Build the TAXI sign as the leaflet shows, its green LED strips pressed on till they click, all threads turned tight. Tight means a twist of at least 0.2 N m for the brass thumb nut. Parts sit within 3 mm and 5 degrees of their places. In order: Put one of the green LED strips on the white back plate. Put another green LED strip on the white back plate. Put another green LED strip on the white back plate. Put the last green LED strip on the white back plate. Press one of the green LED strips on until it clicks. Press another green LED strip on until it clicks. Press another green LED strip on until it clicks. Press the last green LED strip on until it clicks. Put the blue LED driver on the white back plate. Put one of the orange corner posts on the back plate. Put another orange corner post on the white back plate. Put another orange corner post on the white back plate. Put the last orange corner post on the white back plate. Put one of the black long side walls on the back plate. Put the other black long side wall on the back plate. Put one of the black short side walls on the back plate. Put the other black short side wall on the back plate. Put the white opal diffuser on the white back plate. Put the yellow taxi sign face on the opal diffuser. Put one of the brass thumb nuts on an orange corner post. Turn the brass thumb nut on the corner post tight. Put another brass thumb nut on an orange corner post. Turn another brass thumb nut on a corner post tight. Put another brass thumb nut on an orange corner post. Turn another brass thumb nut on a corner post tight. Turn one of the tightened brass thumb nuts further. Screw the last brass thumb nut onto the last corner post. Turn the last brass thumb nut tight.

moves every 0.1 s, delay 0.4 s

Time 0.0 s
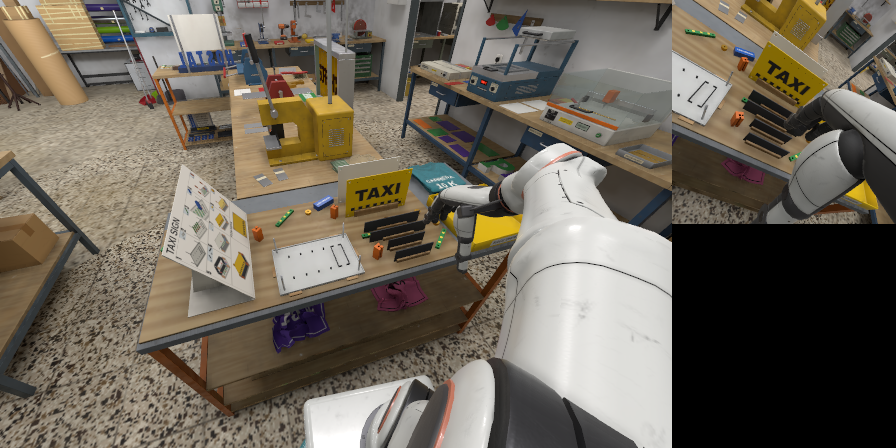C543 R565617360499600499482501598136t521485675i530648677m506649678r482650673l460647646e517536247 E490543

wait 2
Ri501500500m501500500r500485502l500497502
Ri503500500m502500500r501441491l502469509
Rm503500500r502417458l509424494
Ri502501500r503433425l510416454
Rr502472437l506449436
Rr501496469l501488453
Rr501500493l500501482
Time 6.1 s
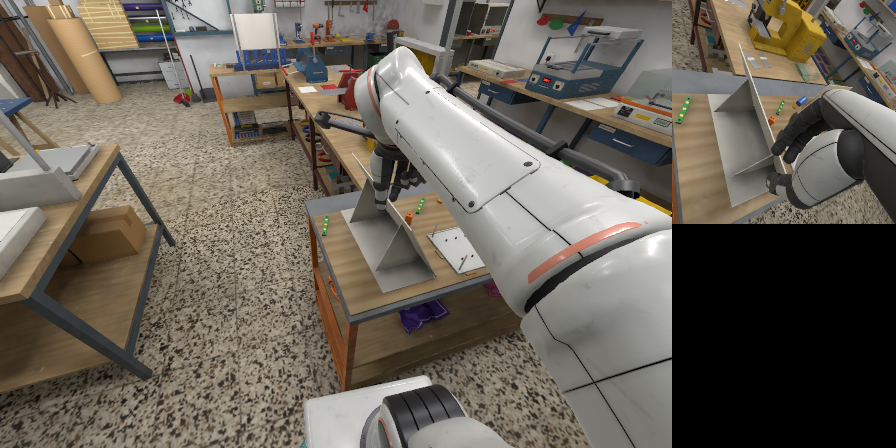C542 R527591369500600500545500589024t522543677i533589678m509589678r486557594l470555585e539538237 E490543

hold
hold
E499500
E486498
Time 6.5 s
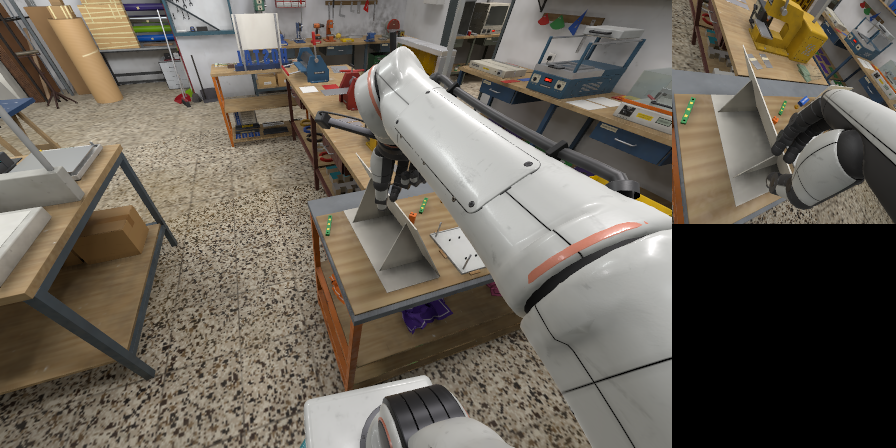C542 R527591369500600500545500589024t522543677i533589678m509589678r486557594l470555585e537538237 E490543

E458493
E425488
E398483
E390482
E400484
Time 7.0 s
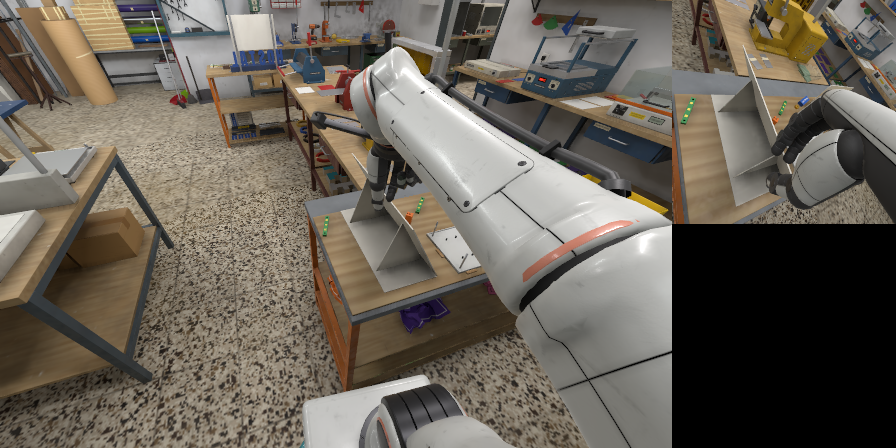C542 R522591370500600500542500591024t522543677i533589678m509589678r486557594l470555585e537538238 E488543

E429488
hold
hold
hold
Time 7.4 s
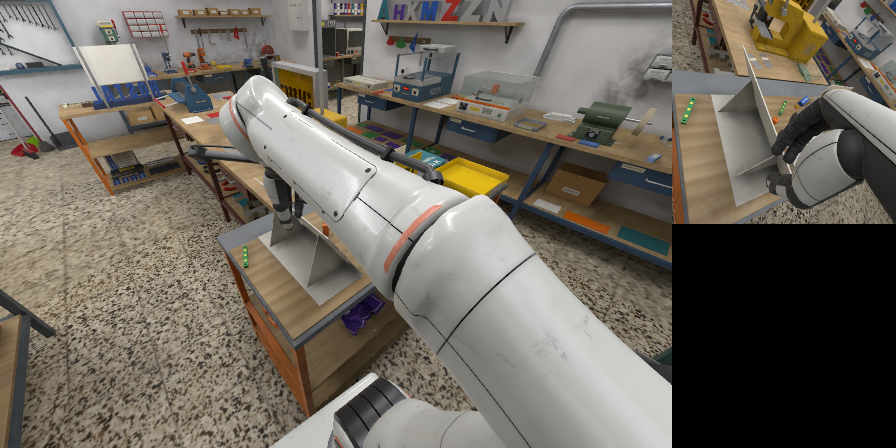C538 R463592367500600500502500600024t522543677i533589678m509589678r486557594l470555585e530539252 E464539

hold
hold
hold
R499501501500501500500
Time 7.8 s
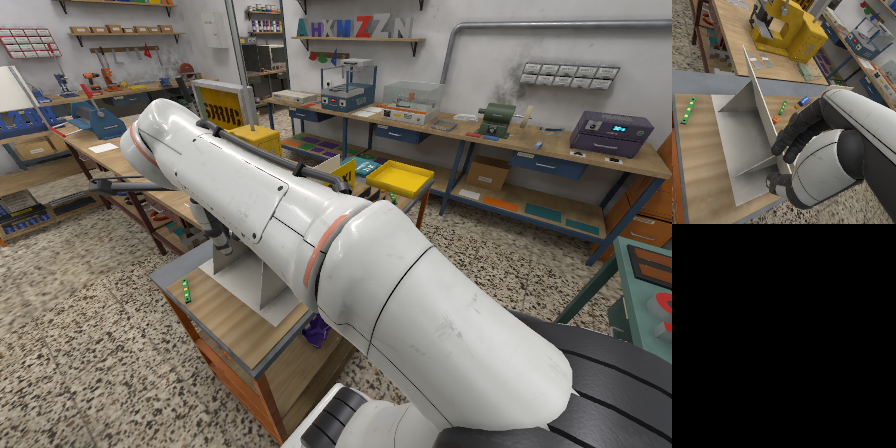C537 R439593358500600500484500599024t522543677i533589678m509589678r486557594l470555585e526540257 E453537

R492508504500504500500
R484517508500508500500
R476526512500512500500
R470531515500515500500
R468533515500516500500
R467535515500516500500
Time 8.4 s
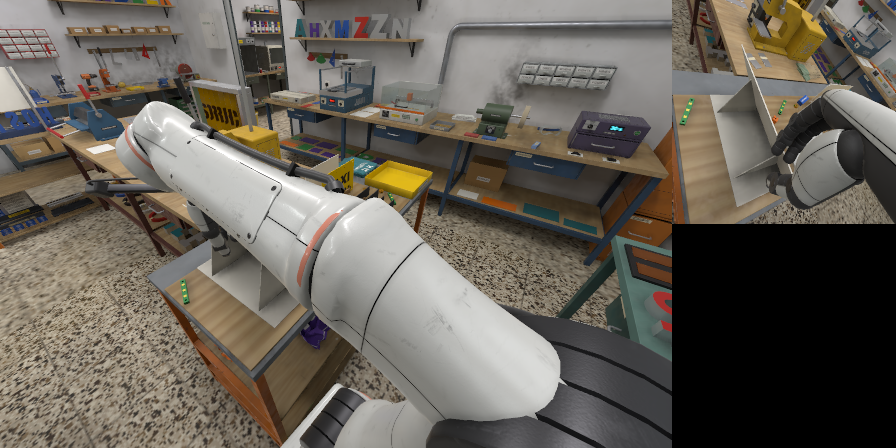C536 R437594358500600500486500599024t522543677i533589678m509589678r486557594l470555585e524539259 E453537

R467535516501516500500
R467535516501517500500
R467534516500517501500
R467534516500517501500
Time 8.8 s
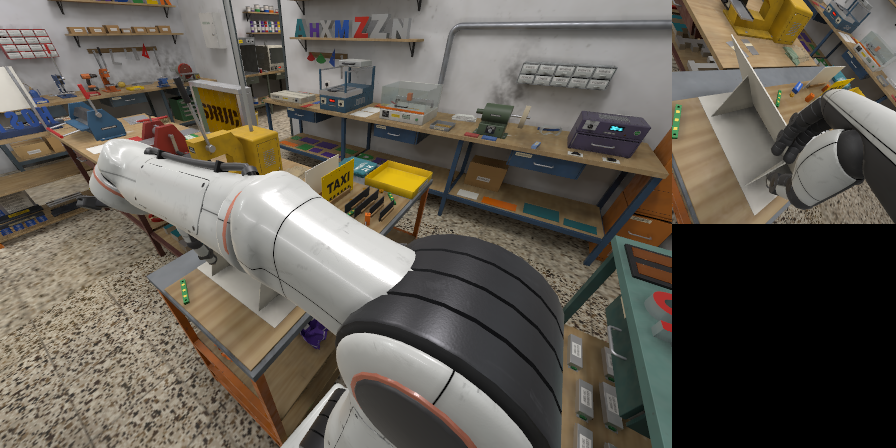C536 R425607364501600499508501600024t522543677i533589678m509589678r486557594l470555585e512535272 E453537

R468534516500516500500
R467535515500516500500
R467535515501516501500
R467534516501516501500
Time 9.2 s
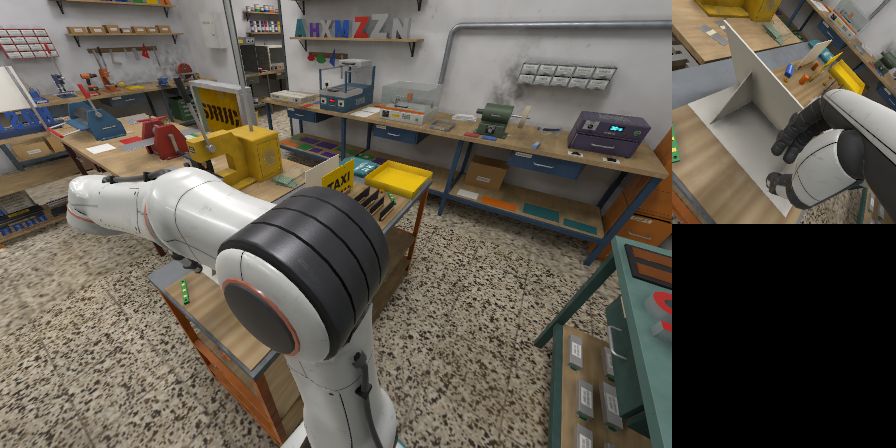C536 R410623371501600499533500594024t522543677i533589678m509589678r486557594l470555585e490536286 E453537

R469533516500516501500
R469533515500516501500
R471532514500515501500
R472531514500514501500
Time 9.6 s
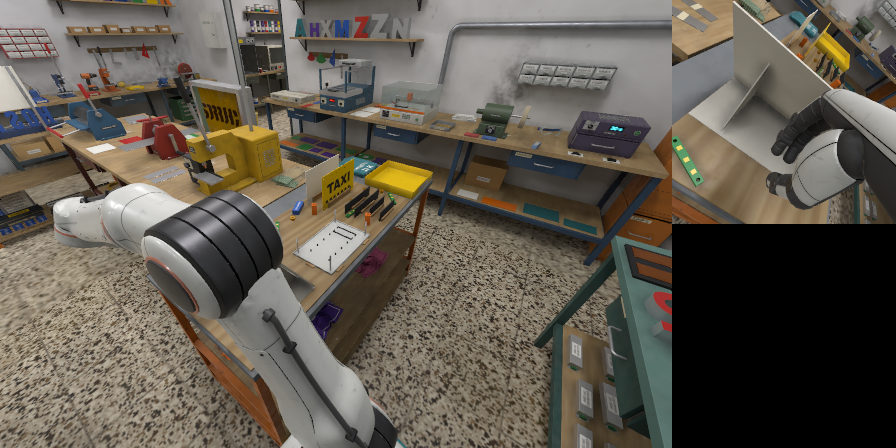C537 R395638378501600500556500583024t522543677i533589678m509589678r486557594l470555585e467545298 E453537

R476530513501512501500
R479530511500510501500
R485527507500507501500
R492522504500504501500
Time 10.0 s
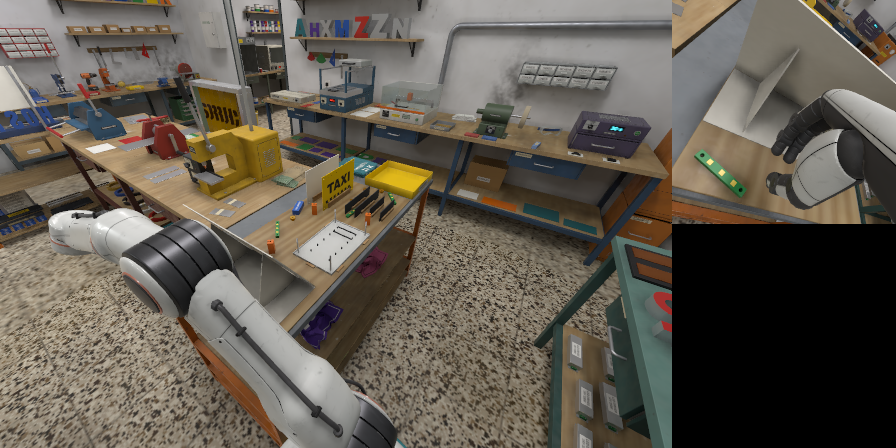C537 R381653384501600499575499566024t522543677i533589678m509589678r486557594l470555585e447564310 E453537

R497512502
R500504501
hold
hold
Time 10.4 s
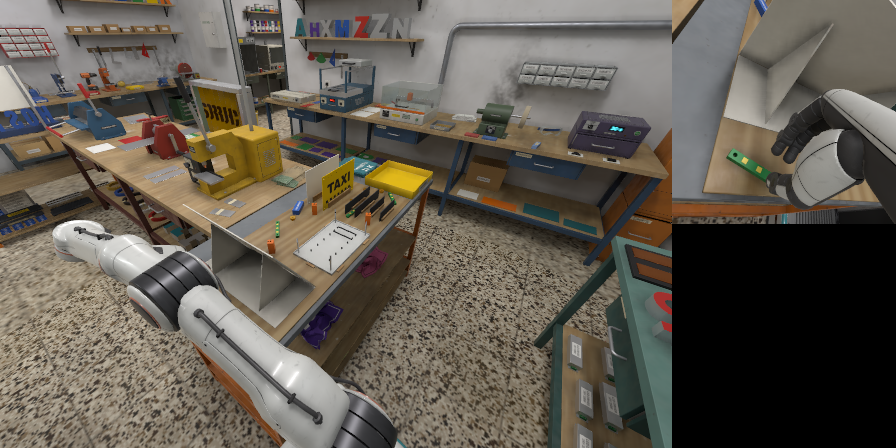C537 R372667389502600499585499553024t522543677i533589678m509589678r486557594l470555585e435585317 E453537

hold
hold
R502498500
R502497500
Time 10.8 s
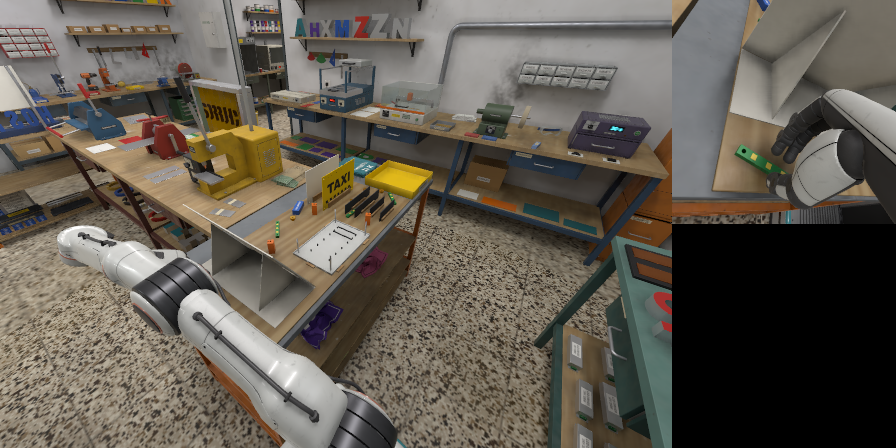C537 R371670389501600499585499552024t522543677i533589678m509589678r486557594l470555585e433588318 E453537

R502498500
hold
hold
R501506500
R501513501
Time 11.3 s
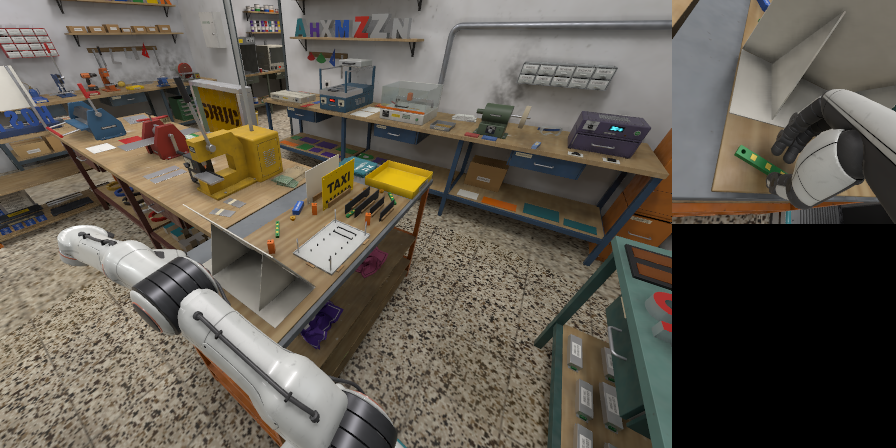C537 R371670389501600499585500552024t522543677i533589678m509589678r486557594l470555585e433587318 E453537

R501514501
R501510500
R502505499
hold
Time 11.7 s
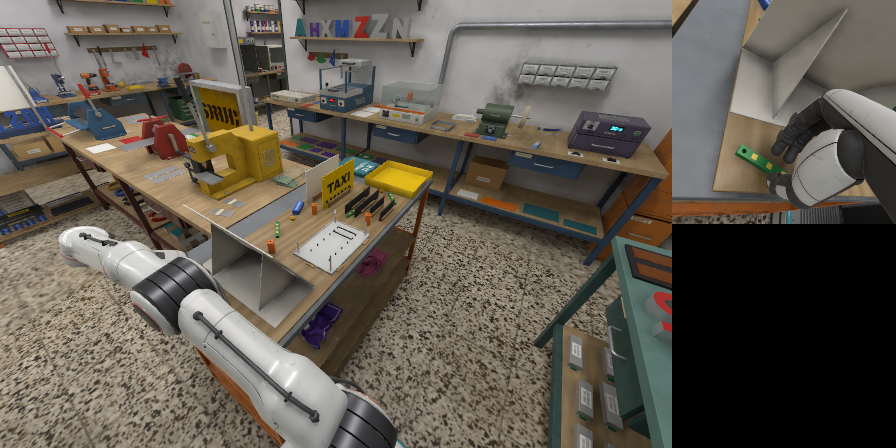C537 R371672389501600499585500552024t522543677i533589678m509589678r486557594l470555585e433587318 E453537

R502503500500501500500
hold
hold
R502501499i501501500m500501500
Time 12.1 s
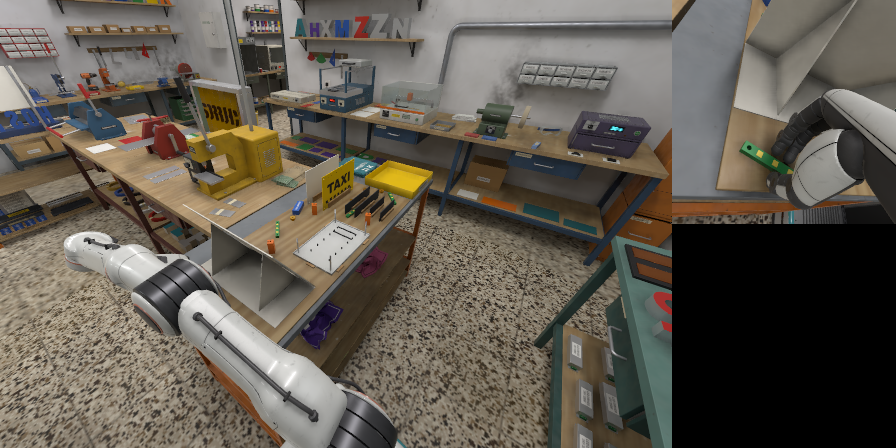C537 R371675390500600500585500552024t522544677i533589678m509589678r486557594l470555585e433589318 E453537

R502499499t500503500i501497500m500497500
Rt500505500i500495500m500495500
Rm500494500
Rt500506500i500495500m500494500
Rt500505500i500495500m500494500
Rt500503500i500495500m500499500
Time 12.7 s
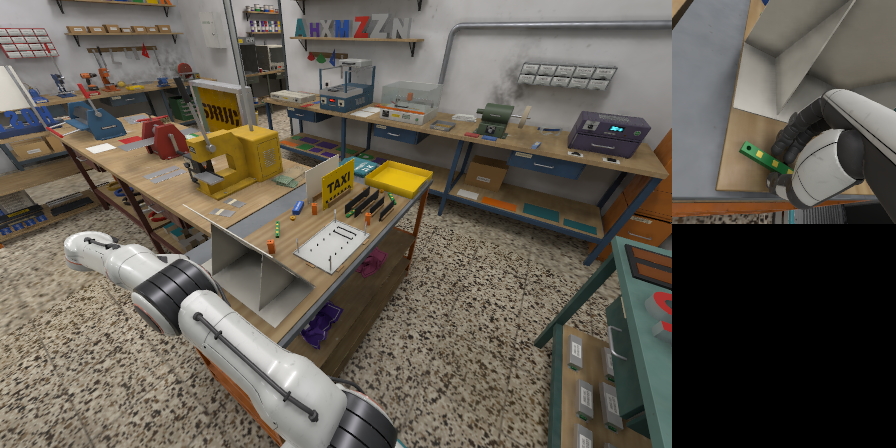C537 R371675390500600500586500551024t522544677i534588678m509588678r486557594l470555585e433589318 E453537

Rt500507498i499498499m500497498r500500499
R501500500t501517494i498494497m500492496r500501496l500500497
Rt502527490i498489495m499488494r500500496l501500496
Rt503528489i498487495m499486493r500500496l501501496
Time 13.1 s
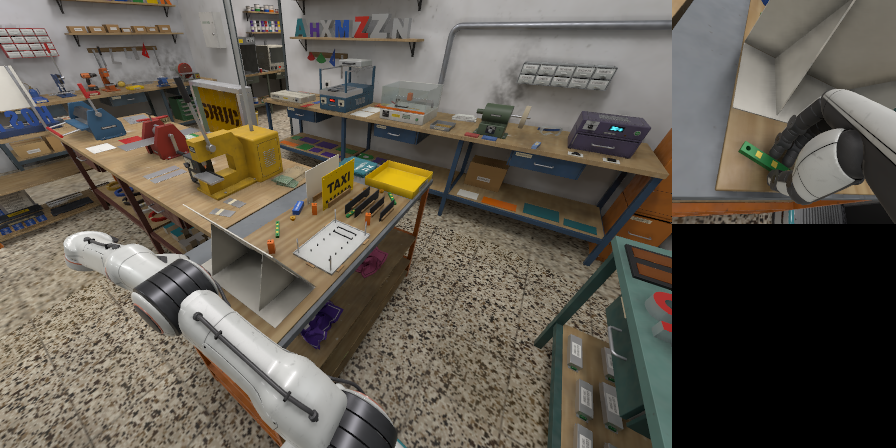C537 R371675390500600500586500551013t522547677i534582678m509582679r486557594l470555585e433589318 E453537

Rt503527490r500500496l501501496
Rr500500496
Rr500501496l500501497
Rr500501496l500501497
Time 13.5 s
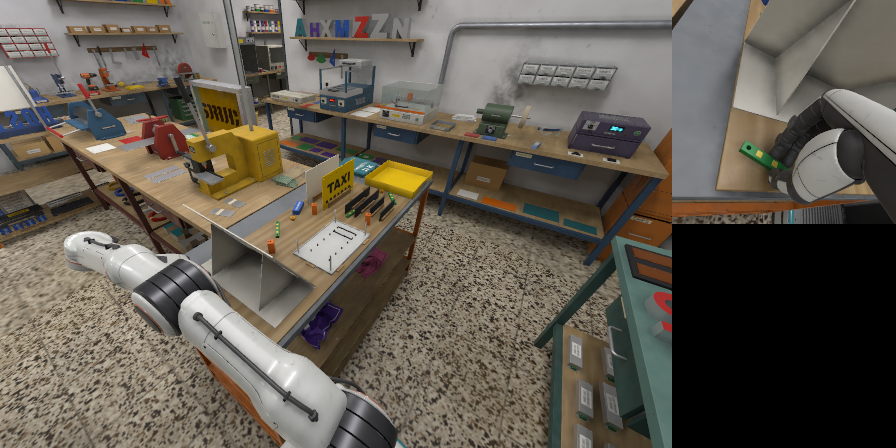C537 R371675390501600500586500551010t522550676i534581678m509581678r486557591l470556582e433589318 E453537

hold
R501497500r499501496l500501497
R501486500
R501471500
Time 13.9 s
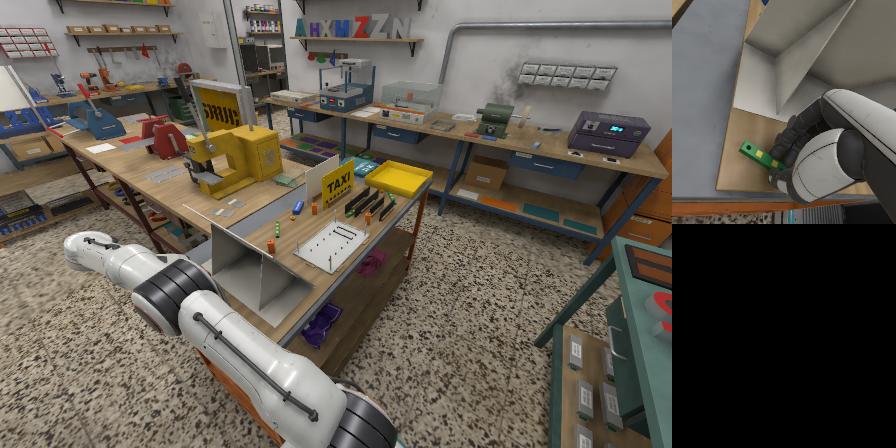C537 R371675390501600500586500551010t522550676i534581678m509581678r486557586l470557578e433589318 E453537

R502457500r500502498l500501498
R502451499
R501448500
R502447500
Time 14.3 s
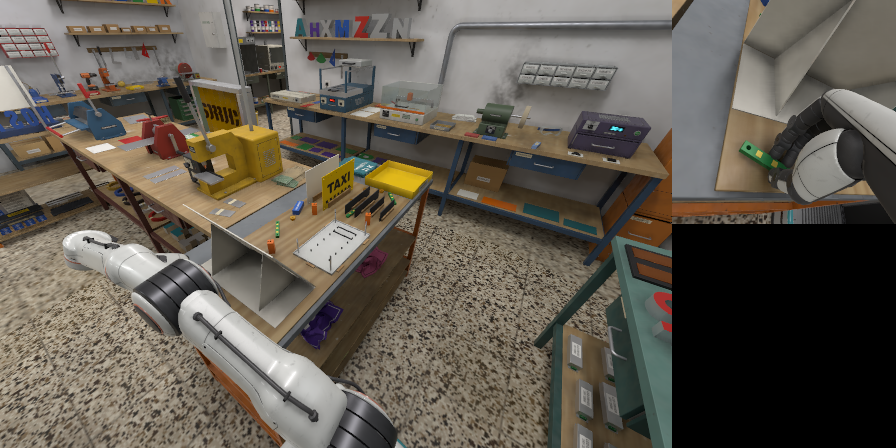C537 R371673389501600500586500551010t522550676i534581678m509581678r486559581l469558574e433588318 E453537

R506447502500499500500
R511449504
R518451506500498500500
R524454508499497500500
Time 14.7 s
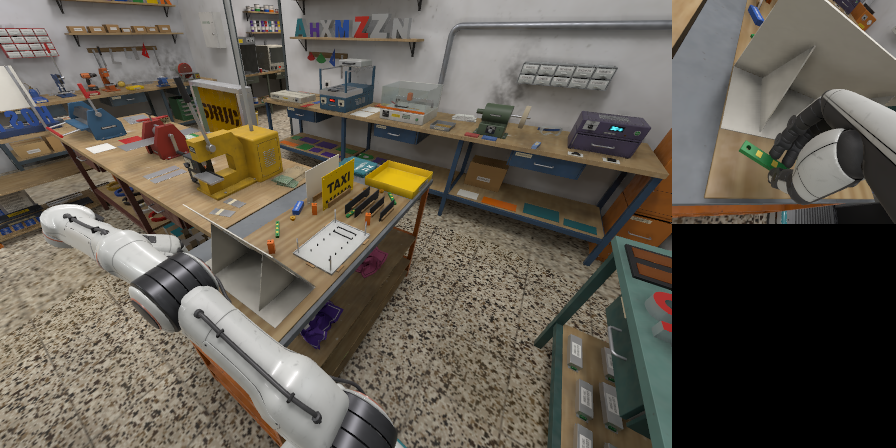C537 R371653390500600500586500551010t522550676i534581678m509581678r486560580l469559572e435584317 E453537

R530456510499497500500
R533460512500497500500
R535461513500496500500
R537463512499496500500
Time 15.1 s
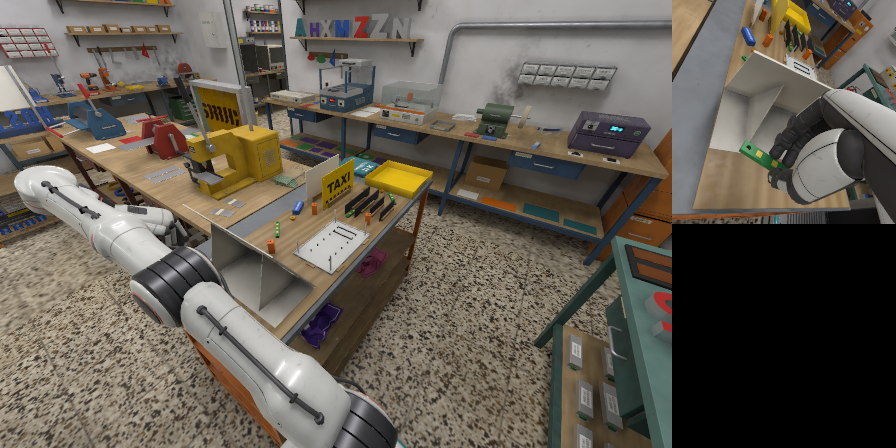C537 R374630391500600500585500553010t522550676i534581678m509581678r486560580l469559572e438579317 E453537

R540468514500496500500
R543475516500496500500
R547484517500495500500
R549494518500495500500
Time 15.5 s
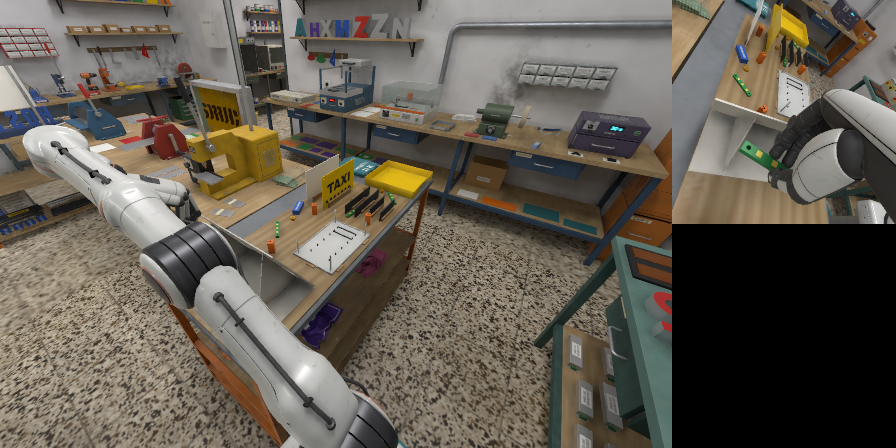C537 R387612397499600499582501558010t522550676i534581678m509581678r486560580l469559572e448566316 E453537

R548506517500496500500
R547515517500496500500
R545522517501496500500
R542525516501497500500
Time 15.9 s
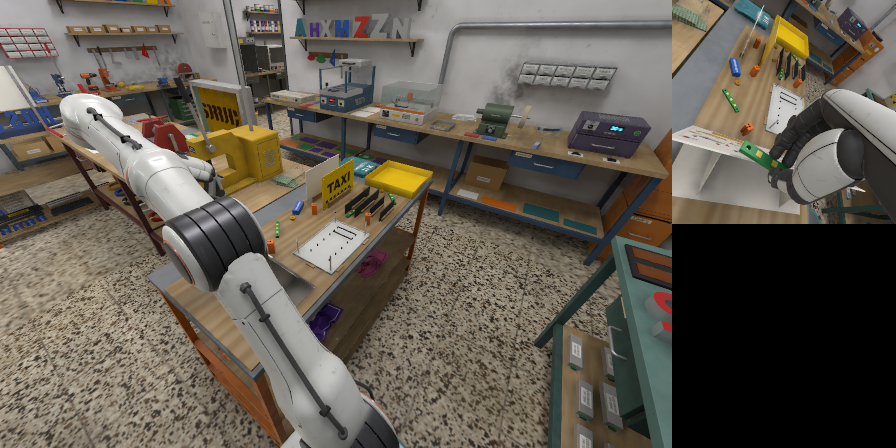C537 R406601404499600498577503563010t522550676i534581678m509581678r486560580l469559572e462554313 E453537

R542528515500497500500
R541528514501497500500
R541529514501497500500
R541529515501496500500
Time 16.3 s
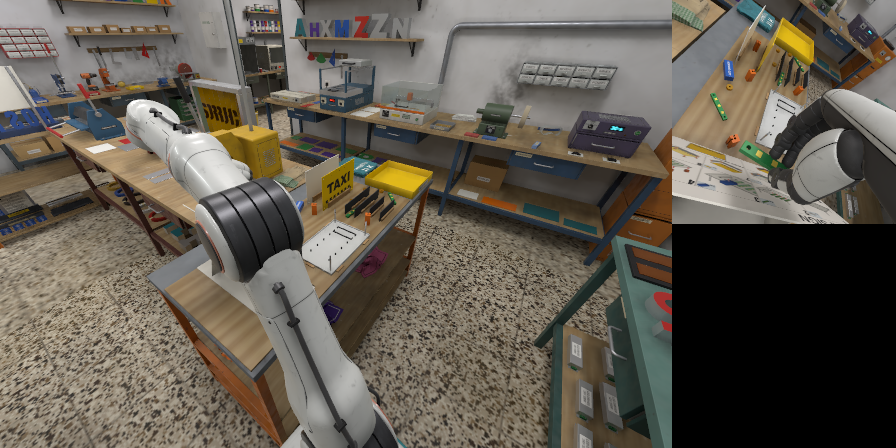C537 R426607411498600497573504569010t522550676i534581678m509581678r486560580l469559572e475546309 E453537

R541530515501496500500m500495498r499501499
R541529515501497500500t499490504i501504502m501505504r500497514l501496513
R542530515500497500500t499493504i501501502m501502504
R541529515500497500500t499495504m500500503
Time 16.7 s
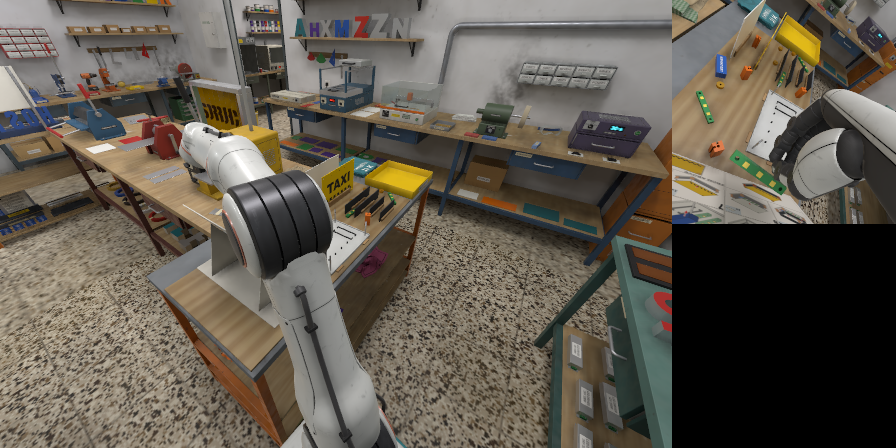C537 R444620418498600496569504572000t523563672i533575676m508573674r486560580l469559572e483543307 E453537

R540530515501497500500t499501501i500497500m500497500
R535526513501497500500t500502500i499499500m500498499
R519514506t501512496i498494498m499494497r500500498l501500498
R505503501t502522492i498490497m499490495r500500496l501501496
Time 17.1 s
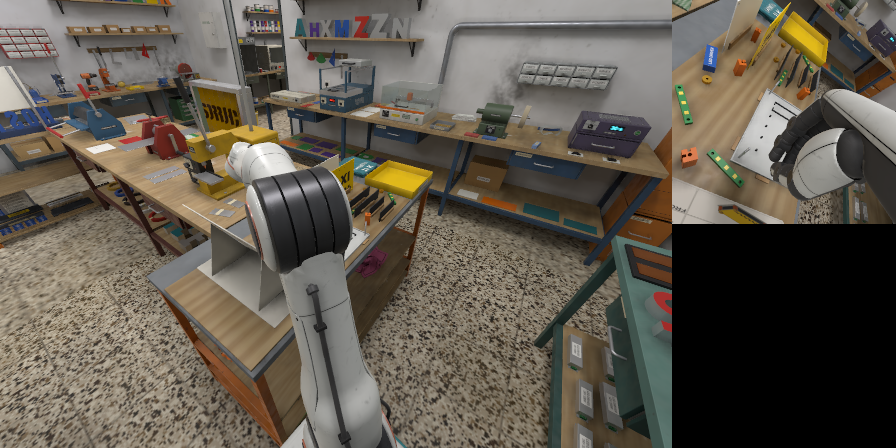C537 R461633425497600495564506576000t522557675i534578677m509576678r486557591l469555583e489542309 E453537

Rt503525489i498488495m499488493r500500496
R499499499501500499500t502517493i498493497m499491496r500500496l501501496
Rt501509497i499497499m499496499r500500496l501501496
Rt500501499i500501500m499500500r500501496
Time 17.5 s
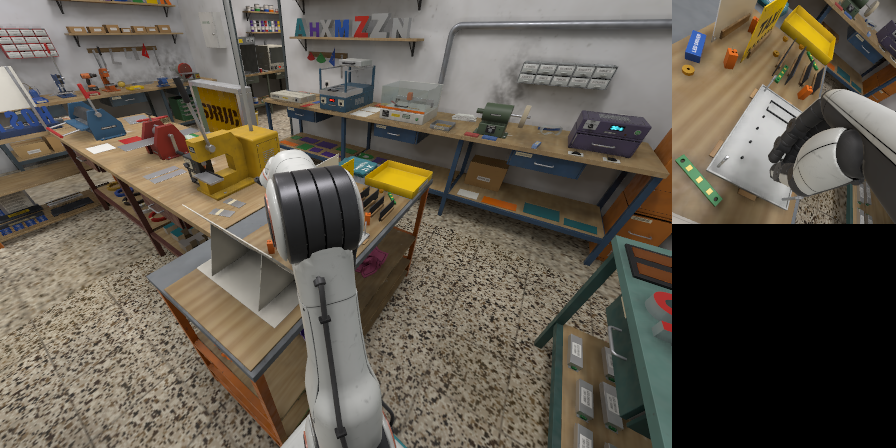C537 R475644430496600494561507579000t522559676i533575677m509573677r486557593l470555585e492543311 E453537

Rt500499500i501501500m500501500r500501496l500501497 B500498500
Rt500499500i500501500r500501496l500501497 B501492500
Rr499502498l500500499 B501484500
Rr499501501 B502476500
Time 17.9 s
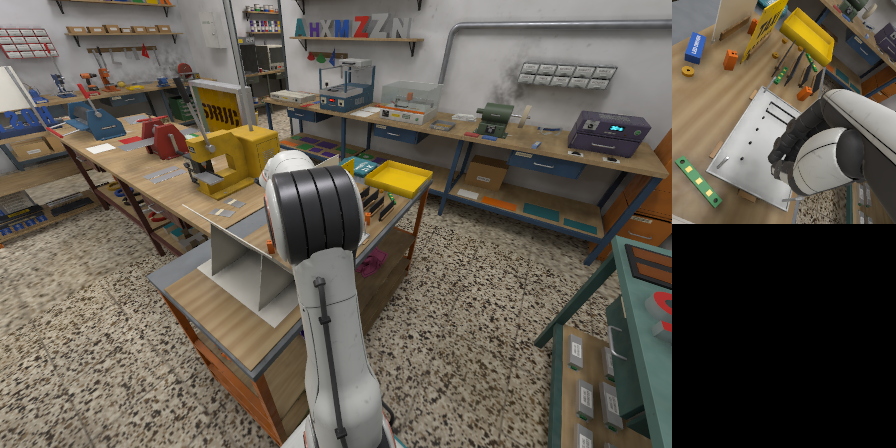C537 R475644430497600496561505579000t522561675i533574677m508572677r486557587l470557579e492542311 E453537

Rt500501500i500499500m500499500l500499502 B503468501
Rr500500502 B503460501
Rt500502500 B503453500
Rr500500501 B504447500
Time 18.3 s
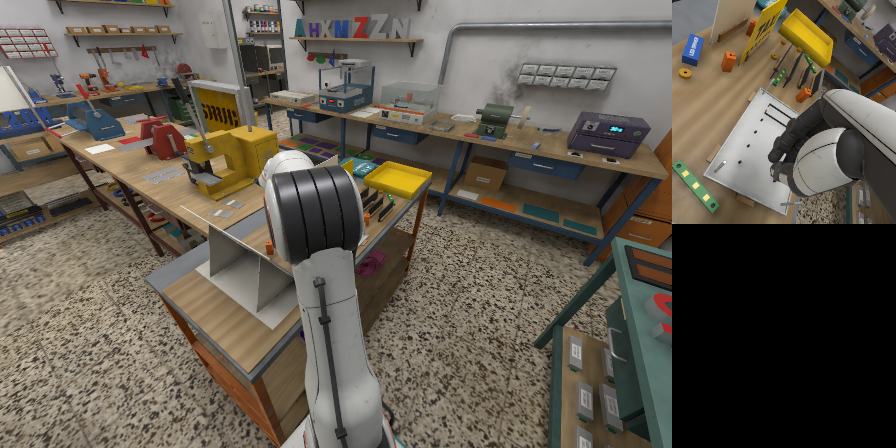C536 R475644430498600496561505579000t522559676i534575677m508573677r486559583l470558575e492542312 E453537

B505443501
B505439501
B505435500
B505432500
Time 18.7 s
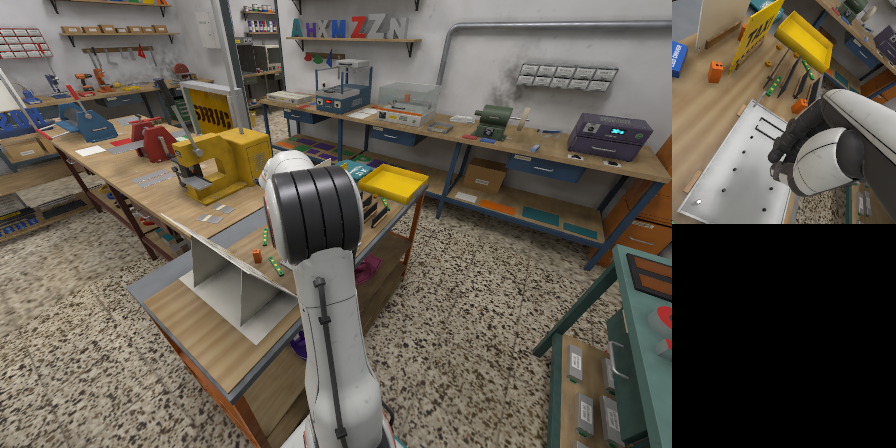C536 R475644430498600496561505579000t522559676i534575678m508573678r486559585l469557577e492542312 E453537

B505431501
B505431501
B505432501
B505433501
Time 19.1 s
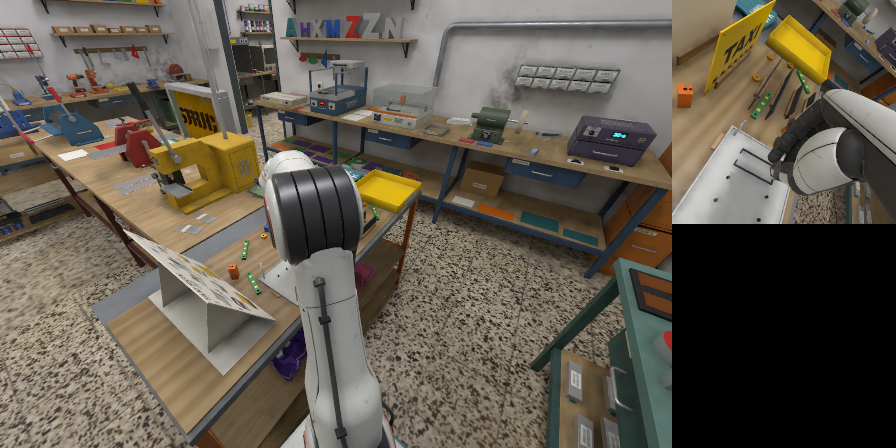C537 R475644430497600496561505579000t522559676i534575678m508573678r486559586l469557577e492542312 E453537

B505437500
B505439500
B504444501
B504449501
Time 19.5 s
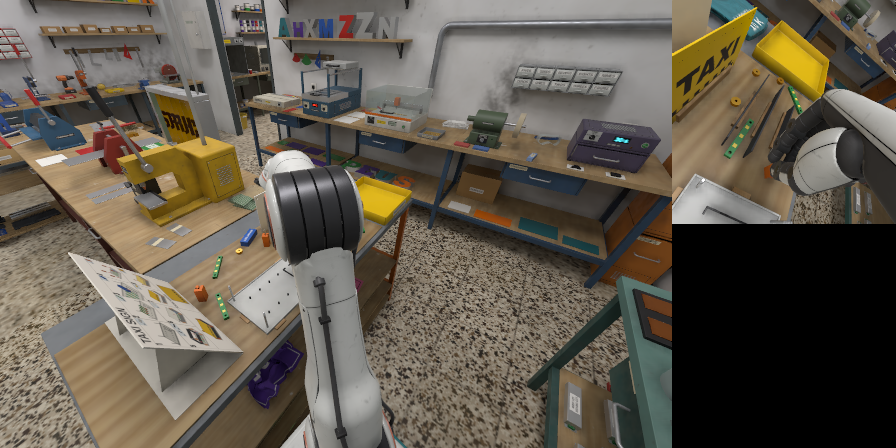C537 R475644430497600496561505579000t522559676i534575678m508573678r486559586l469557577e492542311 E453537

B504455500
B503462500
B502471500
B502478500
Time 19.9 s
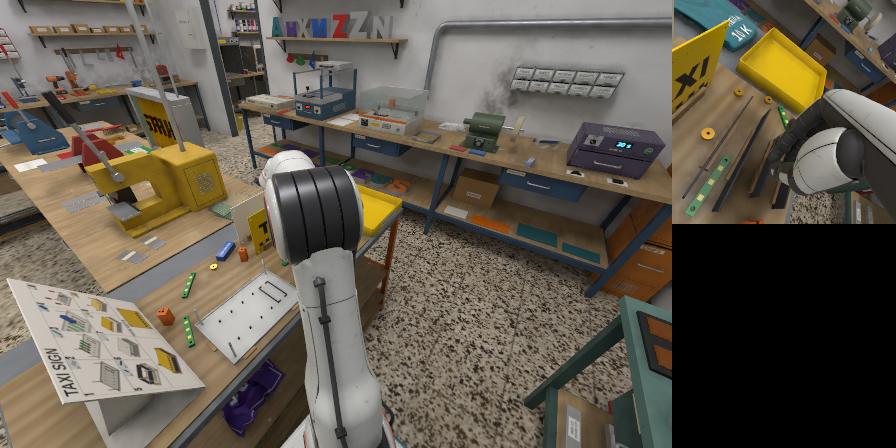C537 R475644430497600495561505579000t522559676i534575678m508573678r486559586l469557577e491542311 E453537

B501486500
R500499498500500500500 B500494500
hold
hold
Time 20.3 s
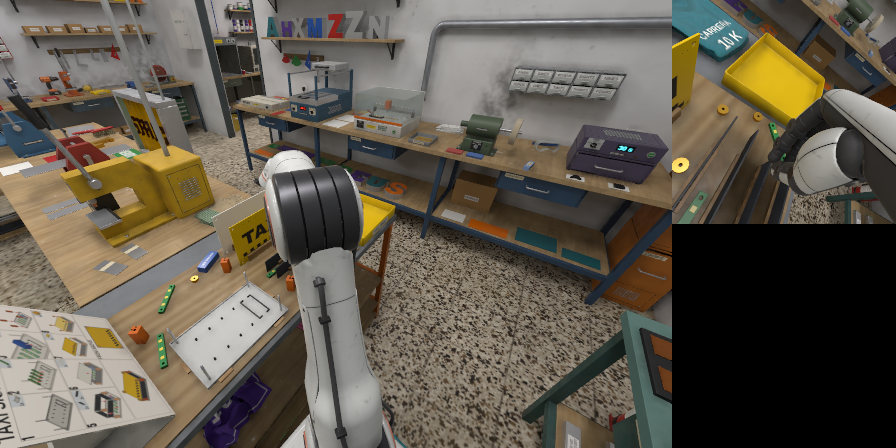C537 R475644430497600495561505579000t522559676i534575678m508573678r486559586l469557577e491542311 E453537

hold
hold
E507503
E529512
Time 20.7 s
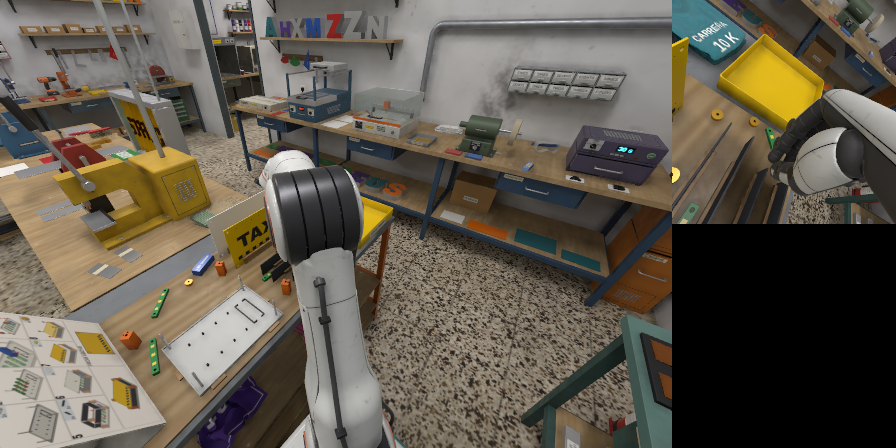C537 R475644430497600495561506579000t522559676i534575678m508573678r486559586l469557577e492542311 E453537

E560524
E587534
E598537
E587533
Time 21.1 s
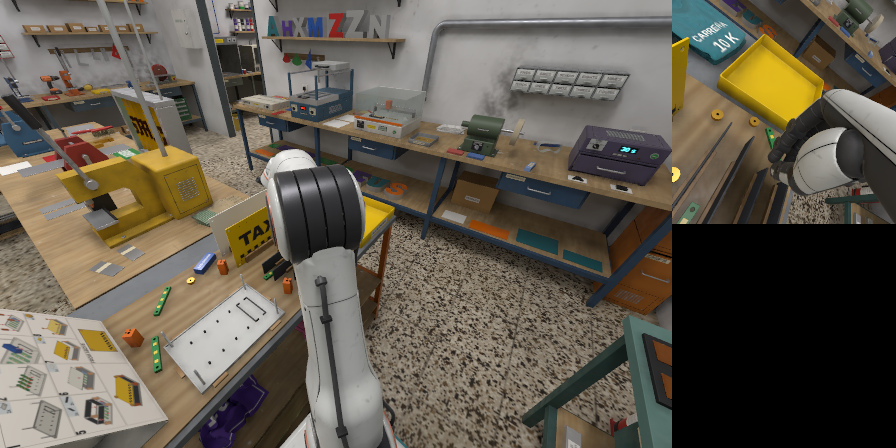C537 R478644431497600495563505578000t522559676i534575678m508573678r486559586l469557577e493542311 E454537

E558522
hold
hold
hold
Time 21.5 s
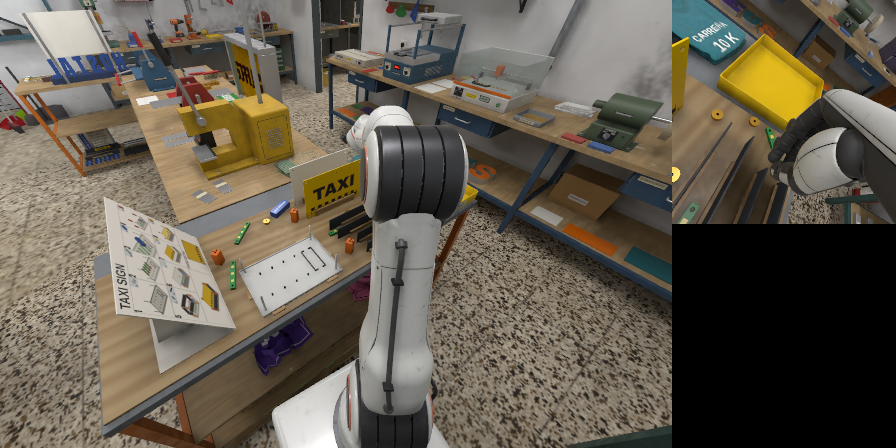C545 R550641426496600497586505551000t522559676i534575678m508573678r486559586l469557577e522539309 E475545

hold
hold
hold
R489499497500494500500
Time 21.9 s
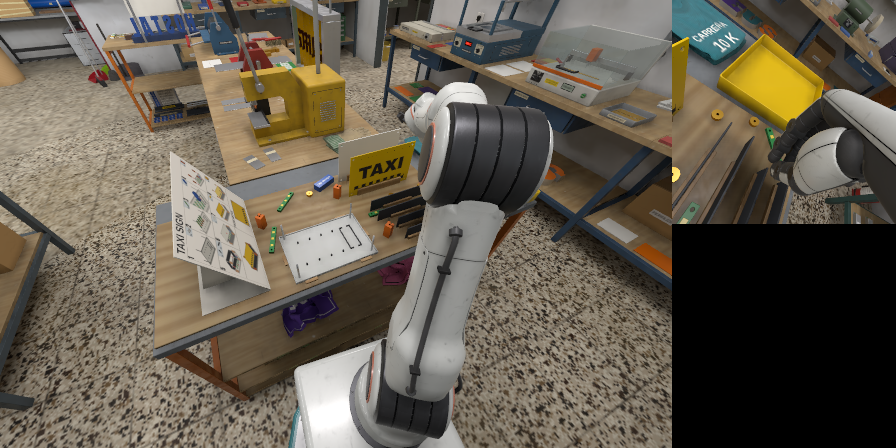C548 R578640417495600497592505538000t522559676i534575678m508573678r486559586l469557577e534538306 E483548

R478500495500488500500t500498500i500502500m501503500r500499502l501500502
R472500494501484500500t499491500i501508500m501510500r500498504l501498504
R470500494501483500500t499485501i500513501m500515501r500497505l501499506
R470500493501482501500i500511501m500513501r500498504l501499505
R470501493501482501500m500507500r500500503
R471501493501483501500r500501502l500500501
